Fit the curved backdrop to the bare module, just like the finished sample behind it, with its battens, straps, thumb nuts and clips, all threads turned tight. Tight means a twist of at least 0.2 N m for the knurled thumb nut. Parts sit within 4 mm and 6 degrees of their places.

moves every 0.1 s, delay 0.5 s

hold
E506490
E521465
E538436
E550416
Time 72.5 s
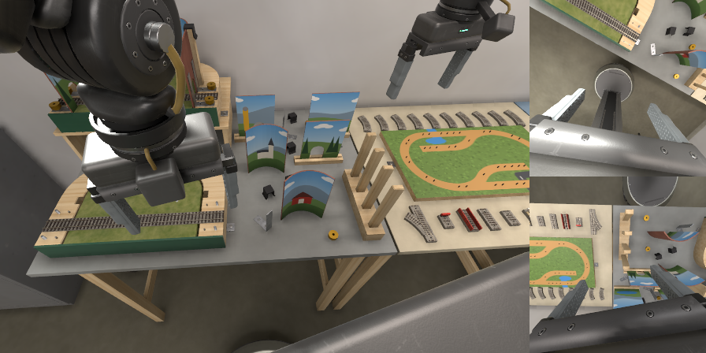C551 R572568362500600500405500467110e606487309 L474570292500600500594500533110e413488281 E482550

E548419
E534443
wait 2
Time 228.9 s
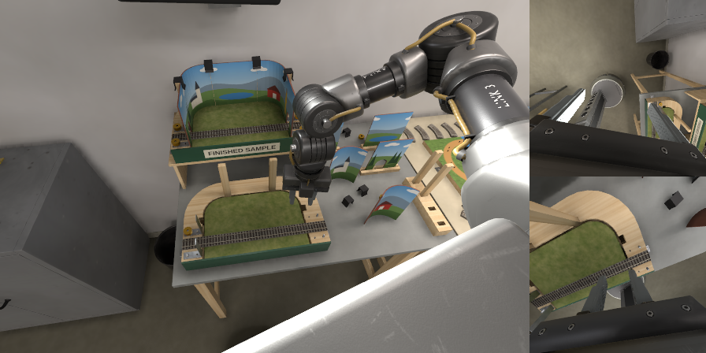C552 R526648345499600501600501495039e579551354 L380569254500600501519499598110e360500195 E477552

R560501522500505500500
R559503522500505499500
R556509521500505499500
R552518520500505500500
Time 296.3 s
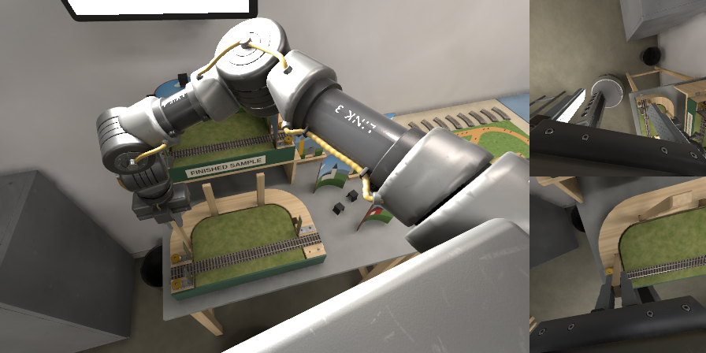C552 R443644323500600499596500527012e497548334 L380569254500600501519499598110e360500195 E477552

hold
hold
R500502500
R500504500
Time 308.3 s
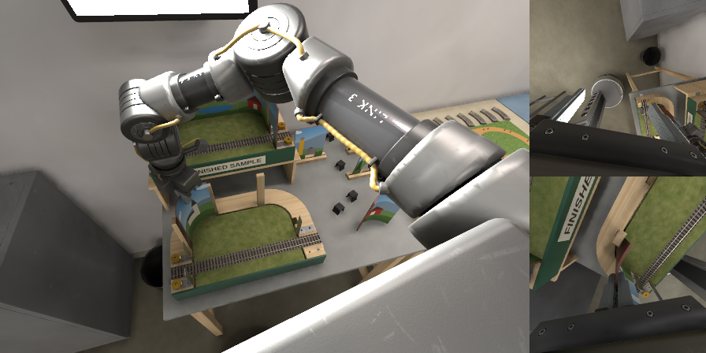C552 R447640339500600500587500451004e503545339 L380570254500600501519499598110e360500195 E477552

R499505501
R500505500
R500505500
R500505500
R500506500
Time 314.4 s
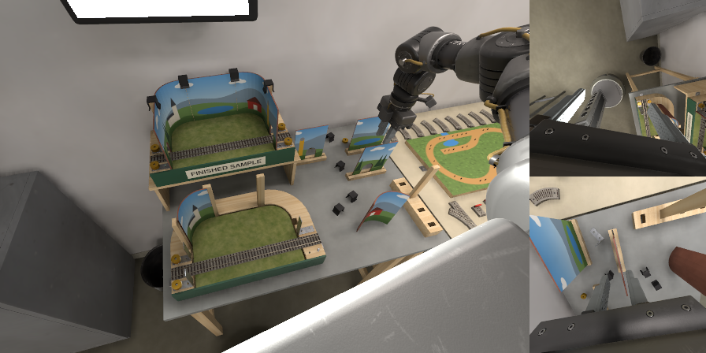C552 R594645405499600500527500404030e598552348 L381570254500600501519499598110e359500195 E477552

R502519494
R500522500
R499523504
R498519505
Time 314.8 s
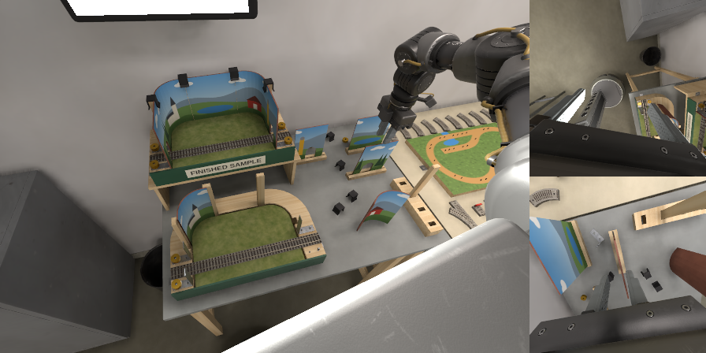C552 R594645405500600500527500404030e598552348 L380570254500600501519499598110e360500195 E477552

R499511503
hold
hold
R501499499501500500470
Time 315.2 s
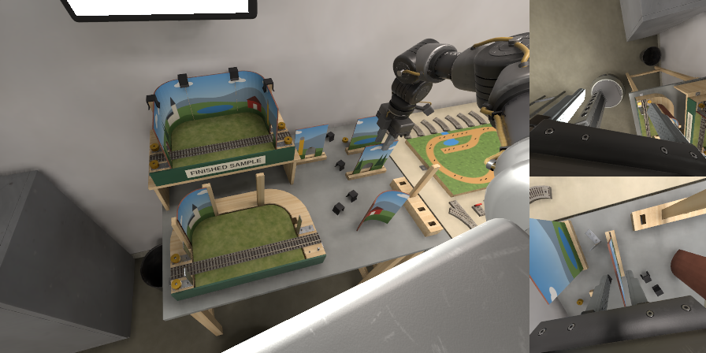C552 R594652403500600500526500404030e598556348 L380569254500600501519499598110e359500195 E477552

hold
R500500500500500500500
hold
hold
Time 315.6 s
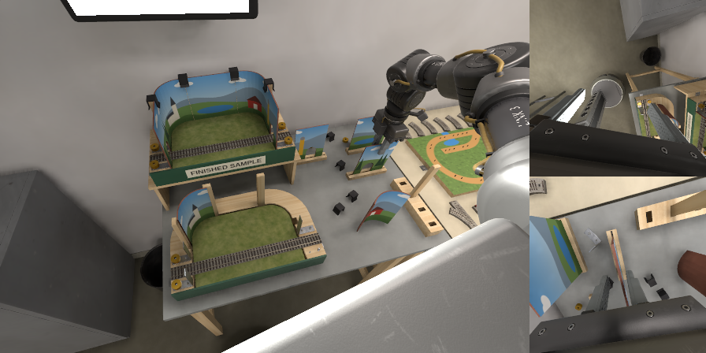C552 R594658404500600500527500404030e595560348 L381570254500600501519499598110e360500195 E477552

hold
R500499500
R500494500
R500487500
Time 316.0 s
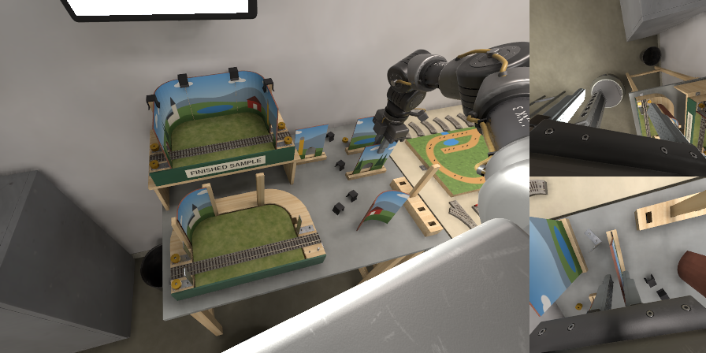C552 R594658405500600500527501404012e595560348 L380570254500600501519499598110e360500195 E477552

R500476500
R500468500
R500463500
R500465499
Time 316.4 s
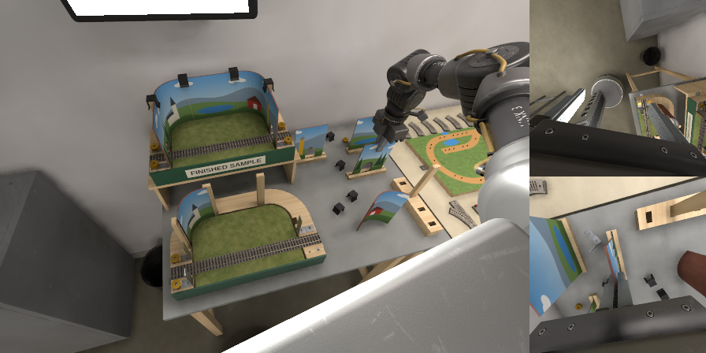C552 R594657404500600500527500404003e595560348 L380570254500600501519499598110e360500195 E477552

R500472499
R500482500
R500492500
hold
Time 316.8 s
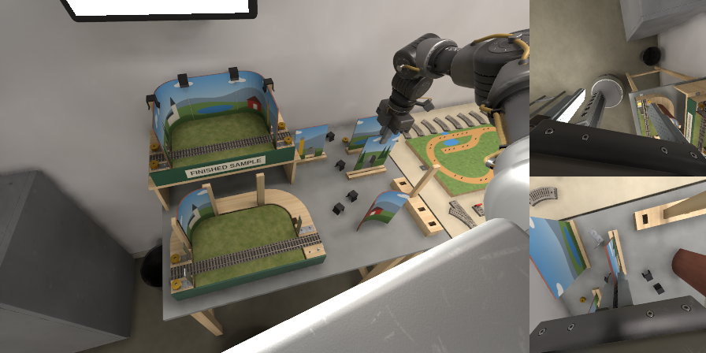C552 R594647405500600501527501404003e598554348 L380570254500600501519499598110e360500195 E477552

hold
hold
R494499496500498500500
R486499491500496500500
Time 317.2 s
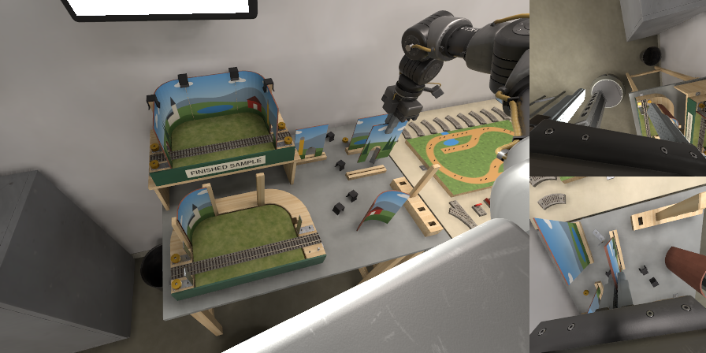C552 R594637405500600500527500404003e601547347 L380570254500600501519499598110e360500195 E477552

R476498485500493500500
R467498479500490500500e510492494
R458497472500486500500e509490494
R451497467500484501500
R448497465499483501500
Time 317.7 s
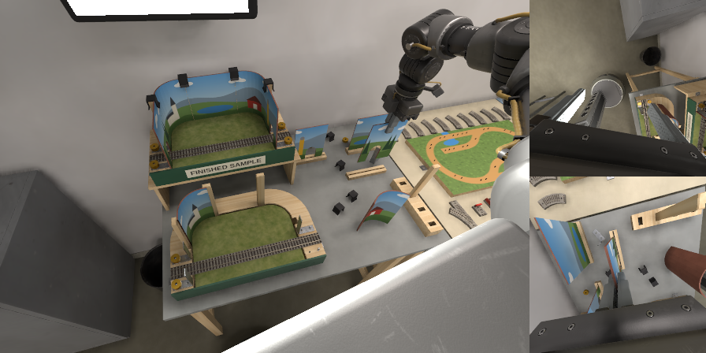C552 R593636404500600500528500404003e601547346 L380570254500600501519499598110e360500195 E477552

R447497465499483500500
R447498466499483500500
R446498465500483500500
R447498466500483500500e476493512
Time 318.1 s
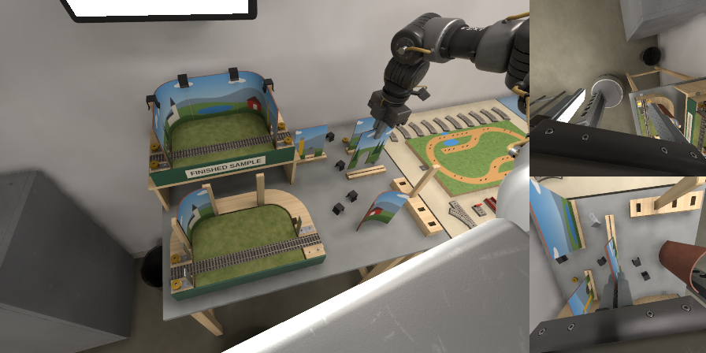C552 R580636395500600501541501409003e605544344 L380570254500600501519499598110e359500195 E477552

R447497465499483500500
R446497465499483500500
R447498465499483501500
R447498466499483501500
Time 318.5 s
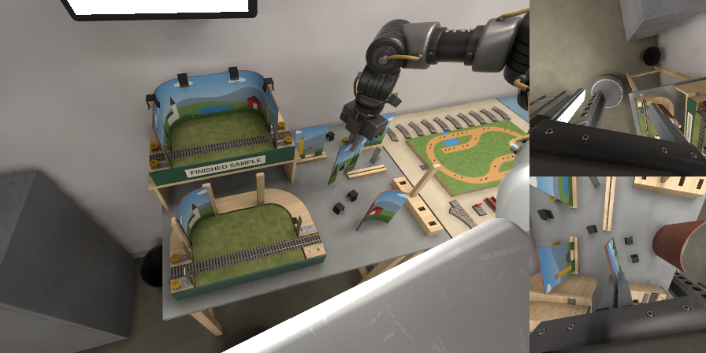C552 R559634381500600501562500422003e602542345 L380569254500600501519499598110e360500195 E477552

R447497466500483500500e452495513
R447497466500483500500e444494510
R446497465500483500500
R447497465500484500500
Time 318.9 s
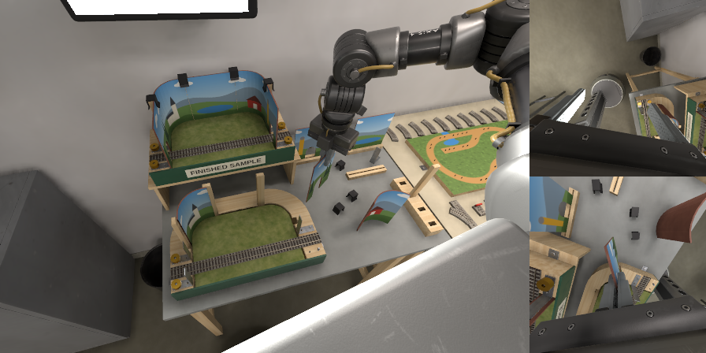C552 R537633366500600501579500439003e590540351 L380569254500600501519499598110e360500195 E477552

R446497465500483500500
R448498465499483500500e436490494
R448498465499483501500e437485489
R447497466500483501500e438489485
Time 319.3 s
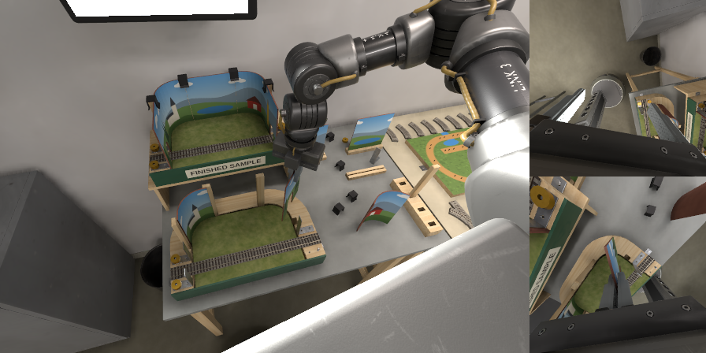C552 R514633351500600500592500461003e569539355 L380570254500600500519500598110e359500195 E477552

R448497466500483500500e441497482
R448497466500484500500e442499478
R450498467500484500500
R455502471500485501500
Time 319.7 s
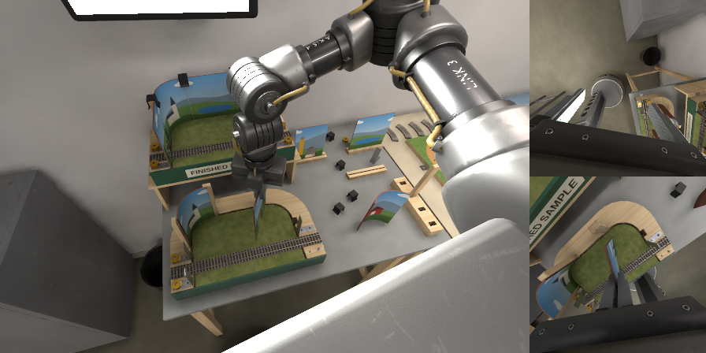C552 R493632336500600500599500484003e544537355 L380569254500600501519499598110e360500195 E477552

R462508476500488501500
R472516484500493501500
R481521492
R488519496500499500500
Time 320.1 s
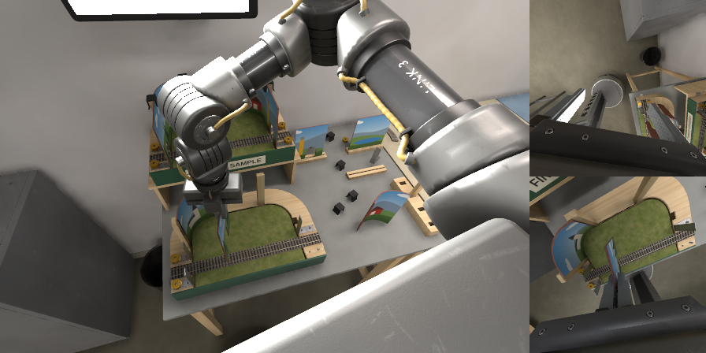C552 R471631321501600500600499509003e519534347 L381569254500600500519499598110e360500195 E477552

R492513498
R496507499
hold
hold
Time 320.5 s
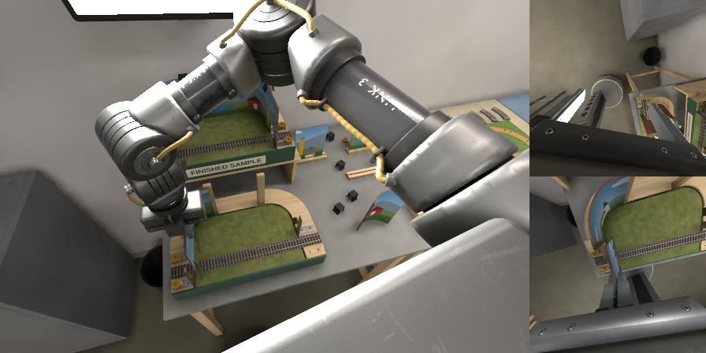C552 R455634310500600500597500526003e502538338 L381569254500600501519499598110e360500195 E477552

hold
hold
hold
hold
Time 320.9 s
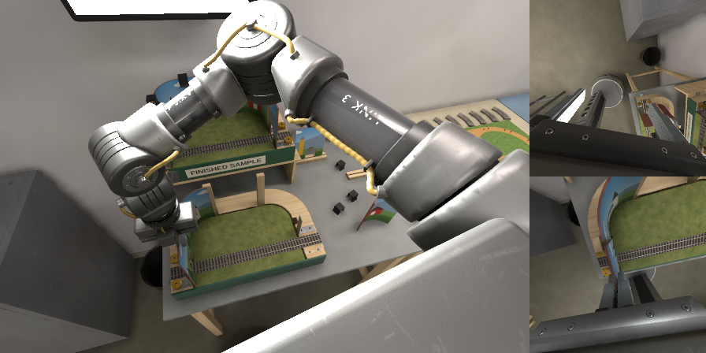C552 R451640309500600500596500526003e498543335 L380569254500600501519499598110e360500195 E477552

R501499500
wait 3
R499500500
R497501500
R496501499
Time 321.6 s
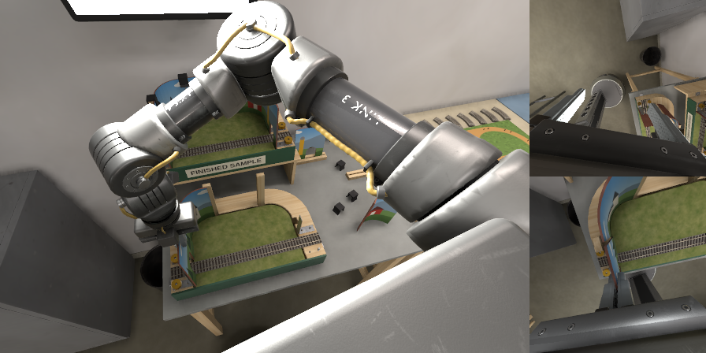C552 R451640309500600500596500526003e498543335 L381569254500600501519499598110e360500195 E477552

R496502499
R498502501
R500503502
R501505501
R501506500
R500506500
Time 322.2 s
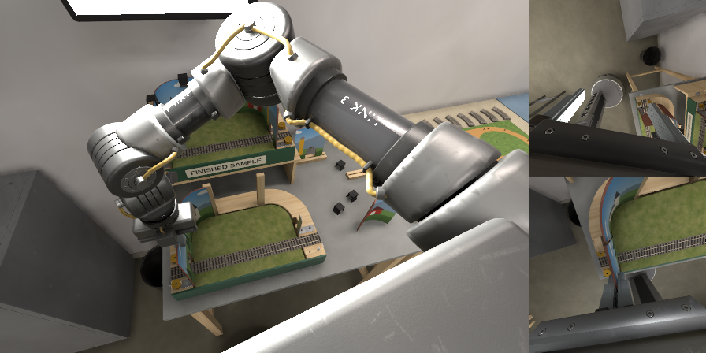C552 R450640309500600500596500526003e497543335 L380569254500600501519499598110e360500195 E477552

R500505500
R500505500
R500505500
R501506500
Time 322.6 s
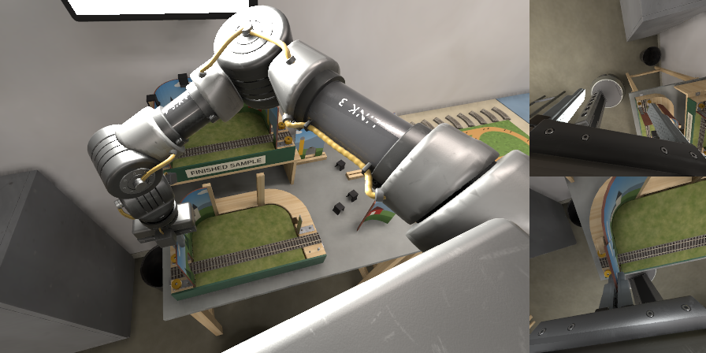C552 R449642309500600500596500526003e497544334 L380569254500600501519499598110e360500195 E477552

R501506500
R501506500
R500506500
hold
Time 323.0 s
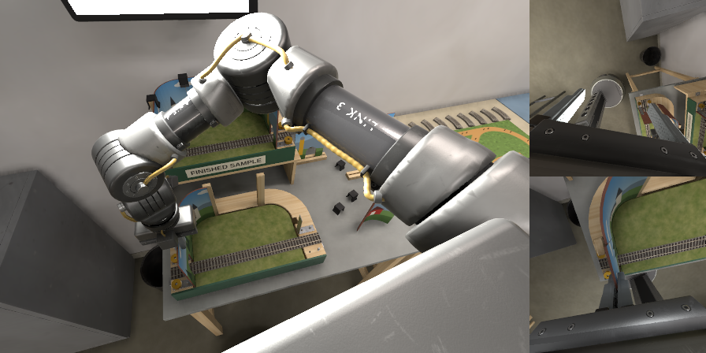C552 R449644309500600500596500526003e497546334 L381569254500600501519499598110e360500195 E477552

R500500500
hold
hold
hold
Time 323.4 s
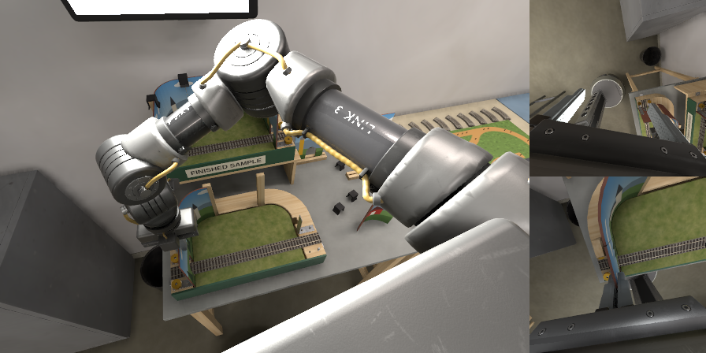C552 R449647309500600500596500527003e496548334 L380569254500600501519499598110e360500195 E477552

hold
hold
R501500500500500500514
hold
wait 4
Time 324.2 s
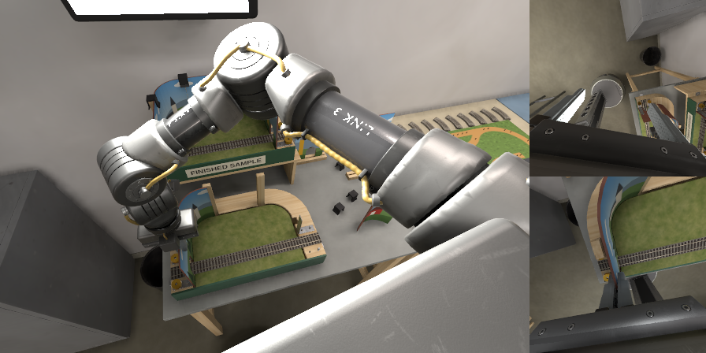C552 R449647309500600500596500526003e496549334 L380569254500600501519499598110e360500195 E477552

R501492500
R503483501500501500500
R506473503
R509469504500502500500
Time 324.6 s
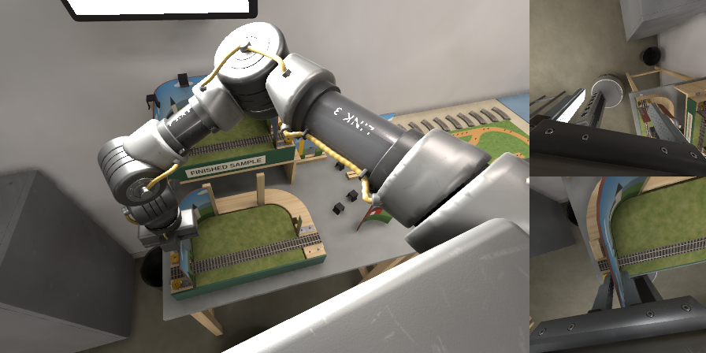C552 R449648309500600500596500526017e496549334 L380569254500600501519499598110e360500195 E477552

R514475507500504500500
R522486511500506500521
R533498517500509500500
R543507522500512500500
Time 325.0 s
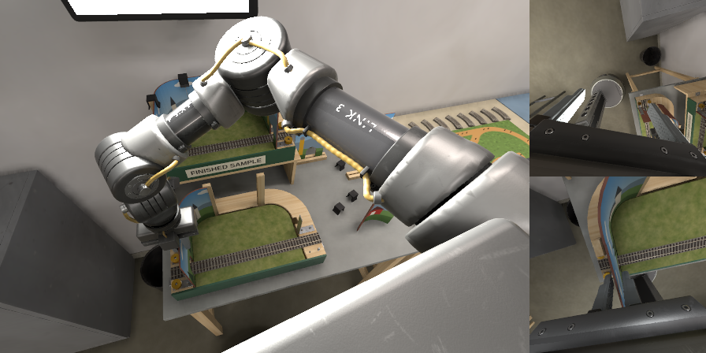C552 R450644309500600500597500526017e497546335 L381569254500600501519499598110e360500195 E477552

R551513526499514500500e546507524
R556516529499515500500
R559516529500516500500
R559516528500516499500
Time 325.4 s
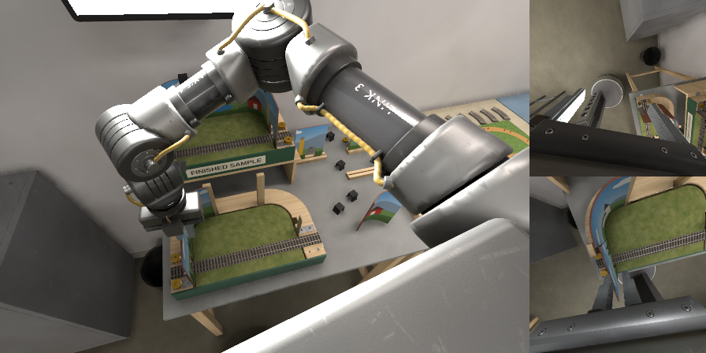C552 R456634313500600500598500521017e504539340 L381569254500600501519499598110e360500195 E477552

R558515529500516499500
R556516529500516500500e559508508
R557516529500516500500
R557515529500516500500
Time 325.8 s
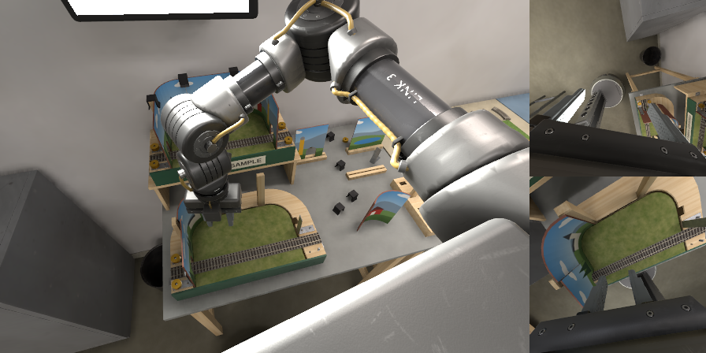C552 R475639323499600500600501501038e523542350 L381569254500600501519499598110e360500195 E477552

R557517529500516500500
R556521528500515500500
R556524528500515499500e550511490
R555525528501515499500
